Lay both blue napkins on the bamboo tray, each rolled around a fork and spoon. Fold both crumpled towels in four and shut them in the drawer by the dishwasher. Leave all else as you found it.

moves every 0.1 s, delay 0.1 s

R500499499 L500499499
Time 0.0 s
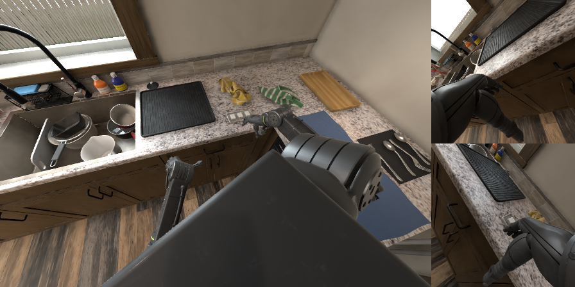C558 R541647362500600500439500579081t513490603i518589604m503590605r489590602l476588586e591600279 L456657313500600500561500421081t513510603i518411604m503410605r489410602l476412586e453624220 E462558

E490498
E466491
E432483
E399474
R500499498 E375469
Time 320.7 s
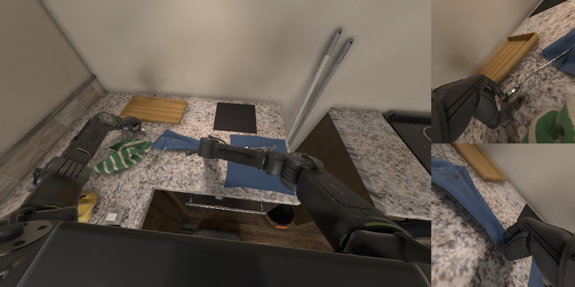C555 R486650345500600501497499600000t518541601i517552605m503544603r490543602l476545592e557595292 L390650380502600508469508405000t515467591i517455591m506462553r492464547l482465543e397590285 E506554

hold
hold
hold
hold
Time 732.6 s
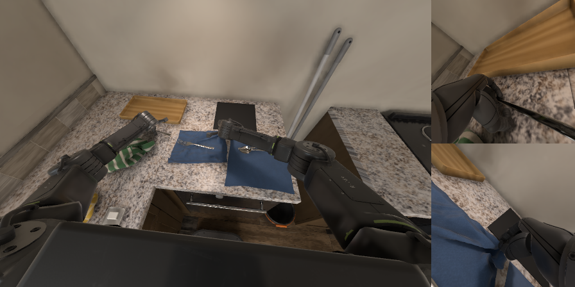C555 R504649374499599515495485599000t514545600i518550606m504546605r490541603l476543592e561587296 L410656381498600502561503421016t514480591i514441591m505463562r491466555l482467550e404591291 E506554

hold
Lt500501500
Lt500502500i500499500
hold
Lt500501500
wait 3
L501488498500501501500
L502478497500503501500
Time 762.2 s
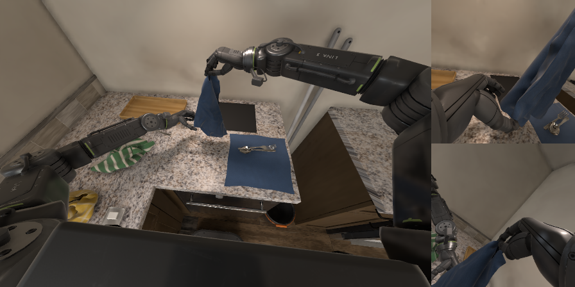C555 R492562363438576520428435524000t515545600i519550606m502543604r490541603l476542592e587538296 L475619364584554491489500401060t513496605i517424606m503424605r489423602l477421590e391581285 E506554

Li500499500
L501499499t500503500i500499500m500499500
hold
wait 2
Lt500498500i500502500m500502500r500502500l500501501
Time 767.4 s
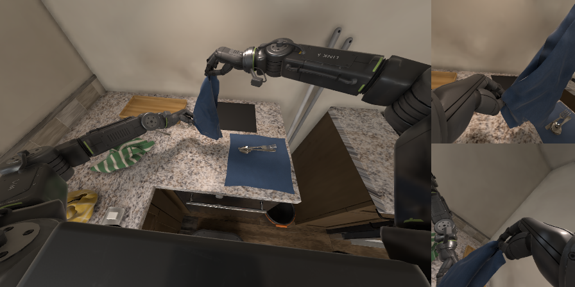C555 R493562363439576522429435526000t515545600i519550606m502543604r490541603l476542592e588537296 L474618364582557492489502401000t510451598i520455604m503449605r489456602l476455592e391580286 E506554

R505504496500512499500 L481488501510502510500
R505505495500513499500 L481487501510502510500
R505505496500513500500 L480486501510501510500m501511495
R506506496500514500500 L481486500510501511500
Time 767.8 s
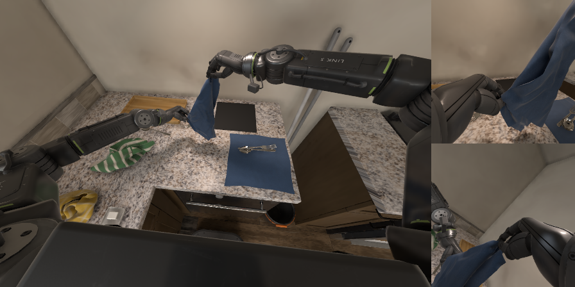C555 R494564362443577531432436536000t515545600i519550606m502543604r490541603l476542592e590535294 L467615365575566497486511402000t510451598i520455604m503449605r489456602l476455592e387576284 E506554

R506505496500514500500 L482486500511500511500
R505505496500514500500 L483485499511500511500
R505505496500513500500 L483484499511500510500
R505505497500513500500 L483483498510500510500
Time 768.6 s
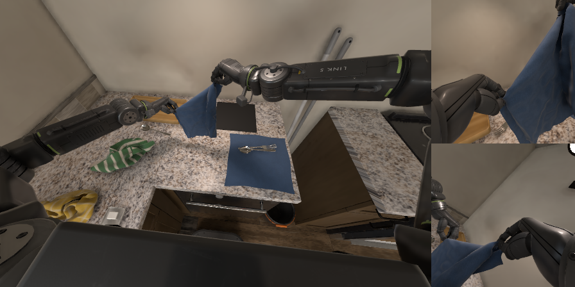C555 R498568362456577547447436556000t515545600i519550606m502544604r490541603l476542592e591528291 L454605366557581516482531407000t510451598i520455604m502449605r489456602l476455592e381568278 E506554

R505506496500514500500e492493503 L489479498511498510500
R506506497500514499500e492493503 L490478498511498510500
R506505497500514500500e491494504 L490477498511497509500
R505505497500514500500e489496505 L492476497512497509500
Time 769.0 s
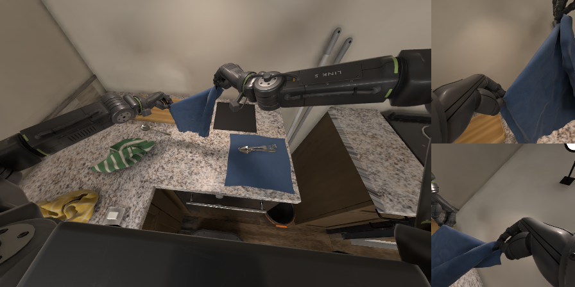C555 R500570361464577553457436563000t515545600i519550607m502544604r490541603l476542592e590526291 L450599366547584527479540411000t510451598i520456604m502449605r489456602l476455592e378566275 E506554

R505506497500514500500e489497505 L495475497512497509500
R505506497500514500500e488498506 L497475497512496509500
R505506496500515500500 L499475497512496509500
R506505497501515500500 L501474497512496508500
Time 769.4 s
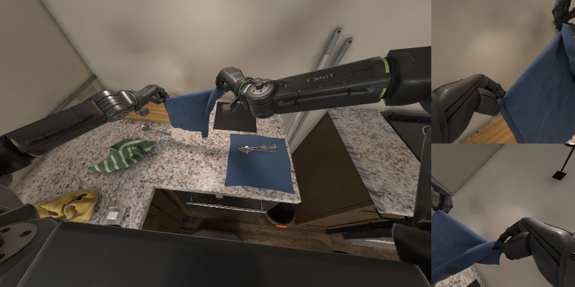C555 R501572361473577558468436569000t515545600i519550607m502544604r490541603l476542592e587525293 L448591366537584540478550416000t510451598i520456604m502449605r489456602l476455592e377565273 E506554

R506506496500515499500 L502473497512496508500
R505505497500514499500 L503473497511495508500
R505505497500513500500 L503475497511495507500
R504504498500512500500 L502478497510496506500
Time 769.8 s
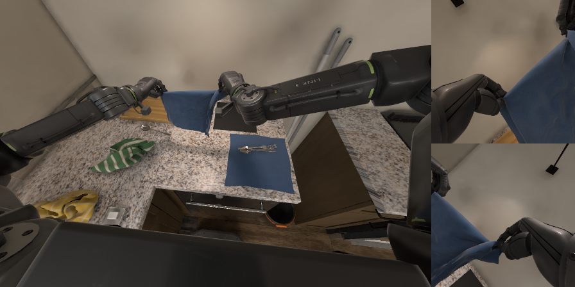C555 R503575360483577562479436574000t515545600i519550607m502544604r490541603l476542592e583525295 L447582366526581553477558422000t510451598i520456604m502449605r489456602l476455592e376564272 E506554

R504503498500510500500e488500505 L502482497508497505500
R503502498500508500500e489498504 L502486497506497504500
hold
R502500498 L502495498
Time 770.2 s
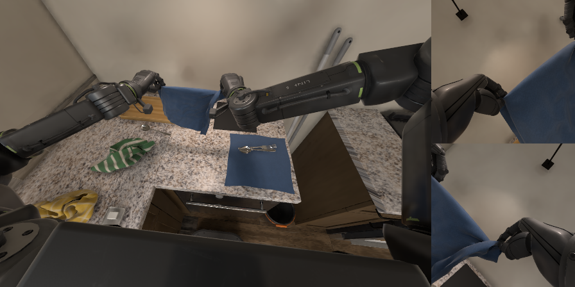C555 R504576360490577563488436576000t515545600i519550607m502543604r490541603l476542592e579525297 L447576366520577561477564427000t510451598i520456604m502448605r489456602l476455592e377565272 E506554

L502498499501500500500
hold
hold
hold
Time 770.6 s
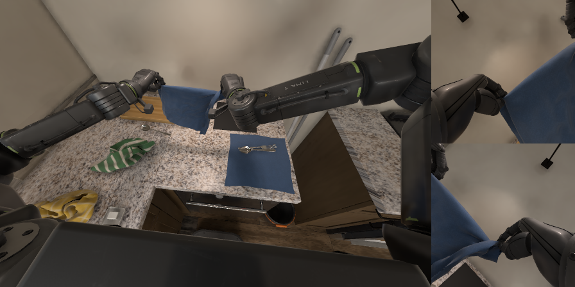C555 R504576360491577564489436576000t515545600i519550607m502543604r490541603l476542592e578525297 L448576366519576562477565427000t510451598i520456604m502448605r489456602l476455592e377565273 E506554

hold
hold
L501499498
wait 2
R500498499 L503504500498502499500
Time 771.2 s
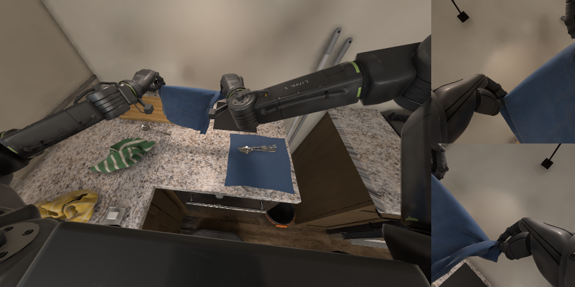C555 R504576360491577564489436576000t515545600i519550607m502543604r490541603l476542592e578525297 L448576366519576562477565427000t510451598i520456604m502448605r489456602l476455592e377565273 E506554

R498495499 L505509502495504497500
R496492499 L508515505491506494500
R496490499 L511519506489507492500
R496490499 L512521506488508492500
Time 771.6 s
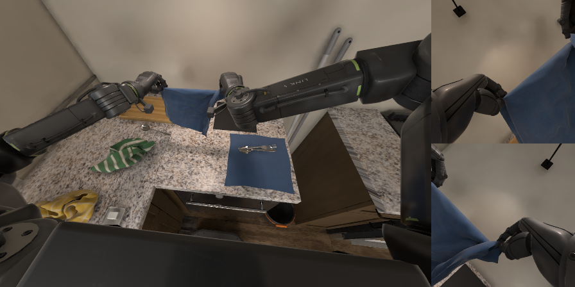C555 R503574360491577564489436576000t515545600i519550607m502543604r490541603l476542592e578524297 L449580367525579556476561424000t510451598i520456604m502449605r489456602l476455592e377565274 E506554

R496490500 L512520506489508492500
R496490499 L510518504490507492500
R496491499 L509515503491506493500i497515493
R497492499 L508513502493506494500t505492495i497510495m501509496r500499500l500499500
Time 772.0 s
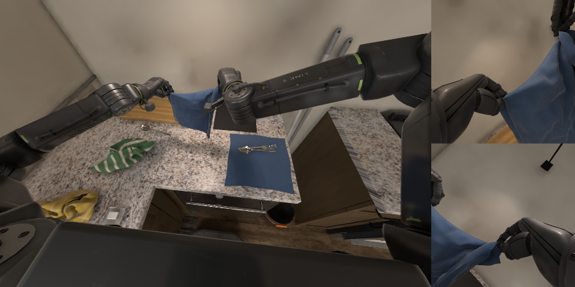C555 R502571360491577563489436576000t515545600i519550607m502543604r490541603l476542592e577523297 L453586369537583542475553419000t510451598i520456604m502449605r489456602l476455592e379566276 E506554

R497493499 L507511501494506494500t504507503i498501499m501505498r500495500l500496500
R498494499 L507509501495505495500t504522507i499492501m502499500r500493499l500491500
R498495498 L506508501495504495500i499494501m502502499r500494500l500495500
R499495498 L506508500495504495500t506530508i499487502m502497499r500492500l500492500
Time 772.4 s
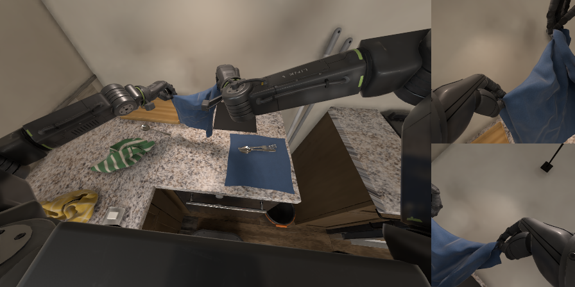C555 R500569361491577563489436576000t515545600i519550607m502543604r490541603l476542592e576522297 L456591370545583534473549417000t508456599i518455604m503447606r490451602l476449592e380566278 E506554

R499495499 L505508500495503495500t505518504i500493501m501500499r500497501l501498500
R499494499 L504509500494503495500t501510500i500493500m500494500r500493500l501493500
R499494499 L502509500494501495500t499499499i500499500m500498500r500498500l500498500
R499494499e497495499 L498510498492500493500t499502499i500495500m499493500r500493500l500492500
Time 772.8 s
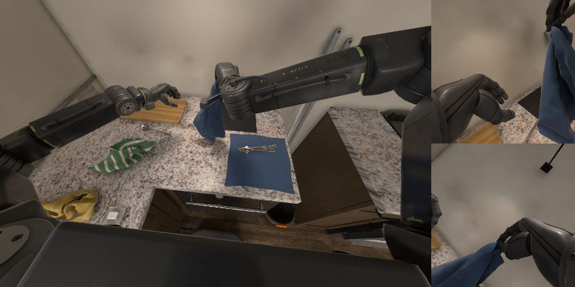C555 R500568361491577564489436576000t515545600i519550607m502543604r490541603l476542592e575521297 L457594370551582526472545415024t514480605i517443605m504445605r489445602l477443592e381566280 E506554

R499494499 L492510496491499492500t499500500i500498500m500497500r500497500l500497500
R499494499 L485511493490497491500t500507500i500493500m500492500r500492500l500492500
R499493498 L480511491489496490500t500502500i500498500m500498500r500498500l500498500
R499493498 L476513489488495489500t500507500i500493500m500494500r500493500l500493500
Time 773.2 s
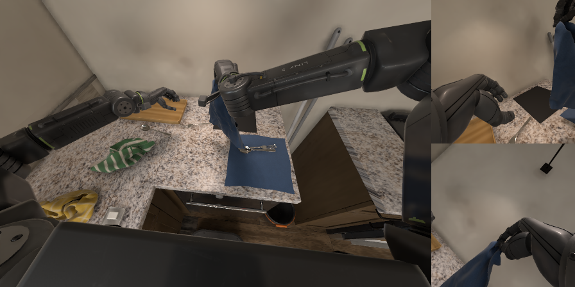C555 R499566361491577563489436576000t515545600i519550607m502543604r490541603l476542592e574519296 L454597369558579519478538410031t513482604i517439605m504438605r489438602l477437592e380566279 E506554

R499494498 L476514488487496488500t500502500i500498500m500499500r500498500l500498499
R500495499 L478515487486496488500t500505500i500495500m500495500r500495500l500495499
R500495499 L482515486486497488500
R501495499 L488517486487498489500t500503500l500497500
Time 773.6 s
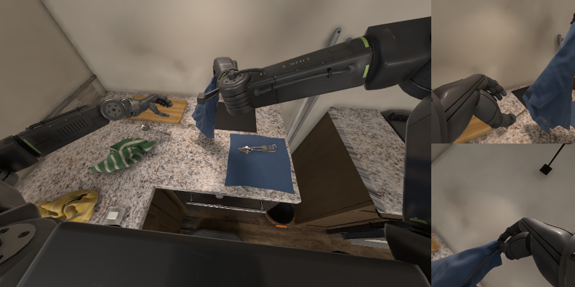C555 R498564361491577564489436576000t515545600i519550607m502543604r490541603l476542592e574519296 L446602365568572511487527404040t513487604i517434605m504434605r489434602l477432591e378566274 E506554

R501495498 L495519485487499489500t500501500i500499500m500499500l500500501
R501496498 L501522485487500489500i500501500l500501500
R501496498 L505523484487501489500t500499500i500501500r500501500e503511500
R501497499 L508524484488501490500m500501500
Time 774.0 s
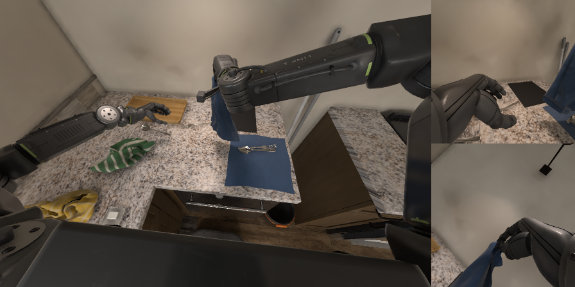C555 R498563361491577563489436576000t515545600i519550607m502543604r490541603l476542592e574518296 L445609360577564501491513401043t513488604i517433605m503433605r489432602l477431592e377568271 E506554

R501497499 L509523486489501492500i500501500m500502500r500502500l500501500
L509519488491501493500t500495500i500503500m500501500r500501500
L508514490494501495500t500499500i500501500m500501500
L506508493497501497500
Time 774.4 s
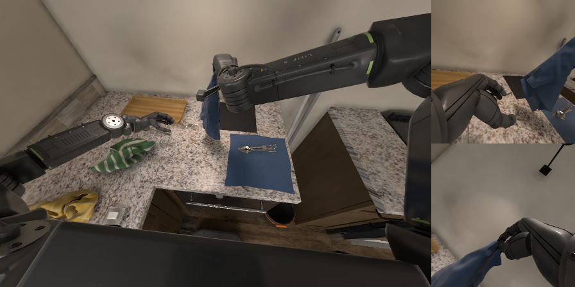C555 R498562361491577564489436576000t515545600i519550607m502543604r490541603l476542592e574518296 L447616356583555493490502400039t513486604i517435605m504434605r489434602l477432592e378572271 E506554

L503503496
hold
hold
hold
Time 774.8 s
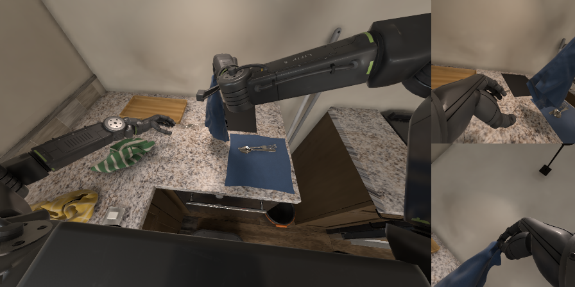C555 R498562361491577564489436576000t515545600i519550607m502543604r490541603l476542592e574518296 L448617355584554491490500401040t513486604i517435605m504434605r489434602l477432592e378574271 E506554

hold
hold
hold
hold
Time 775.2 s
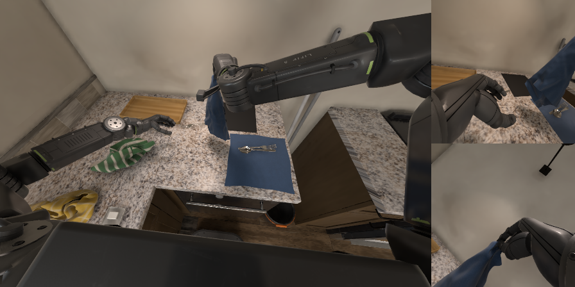C555 R498562361491577564489436576000t515545600i519550607m502543604r490541603l476542592e574518296 L448617355584554491490500401040t513486604i517435605m504434605r489434602l477432592e378573271 E506554

hold
hold
hold
hold
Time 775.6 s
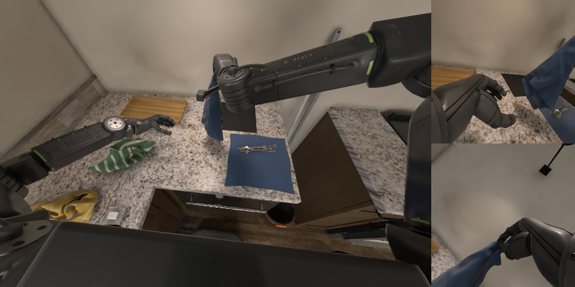C555 R498562361491577564489436576000t515545600i519550607m502543604r490541603l476542592e574518296 L448617355584554491490500401040t513486604i517435605m504434605r489434602l477432592e378573271 E506554

hold
hold
hold
hold
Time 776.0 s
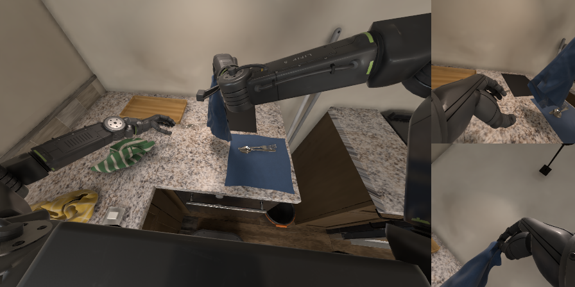C555 R498562361491577564489436576000t515545600i519550607m502543604r490541603l476542592e574518296 L448617355584554491490500401040t513486604i517435605m504434605r489434602l477432592e378573271 E506554

hold
hold
hold
hold
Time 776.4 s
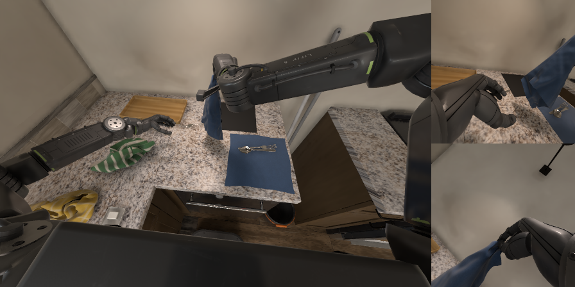C555 R498562361491577564489436576000t515545600i519550607m502543604r490541603l476542592e574518296 L448617355584554491490500401040t513486604i517435605m504434605r489434602l477432592e378573271 E506554

hold
hold
hold
hold
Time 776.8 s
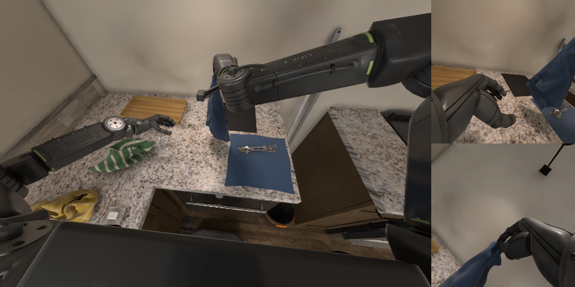C555 R498562361491577564489436576000t515545600i519550607m502543604r490541603l476542592e574518296 L448617355584554491490500401040t513486604i517435605m504434605r489434602l477432592e378573271 E506554

hold
hold
hold
hold
